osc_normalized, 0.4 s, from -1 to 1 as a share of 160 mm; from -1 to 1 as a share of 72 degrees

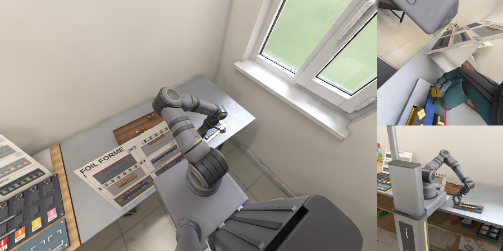R 264 -146 34, 0 0 -100, 19 98 0, 18, tips 10 24 104, 21 55 105, 5 55 105. Base. Head -34 58. Camera -3 119 766, 44 -30 -84, -57 -82 0

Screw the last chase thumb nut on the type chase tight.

[0.000, 0.000, 0.000, 0.000, 0.000, 0.000, 0.47, -0.065, -0.138, 0.044, 0.016, 0.079, 0.019, 0.003, 0.065, 0.022, 0.000, 0.000, 0.000, 0.000, 0.000]
